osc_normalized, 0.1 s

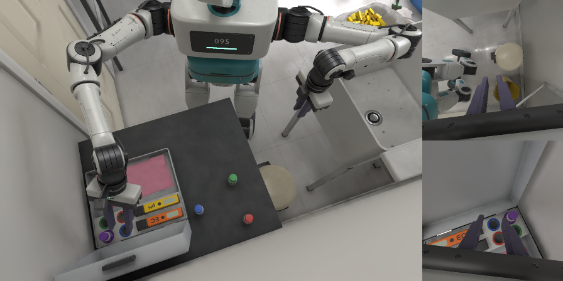R 727 -253 111, 54 -6 -84, -10 -99 1, 42. L 298 284 94, 0 0 -100, 92 39 0, 20. Base. Camera 751 29 921, -36 -5 -93, -8 100 -2

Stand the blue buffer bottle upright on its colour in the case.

[-0.059, 0.139, 0.008, 0.002, -0.001, 0.177, 0.34, 0.000, 0.000, 0.000, 0.000, 0.000, 0.000, 0.68, 0.000, 0.000, 0.000]
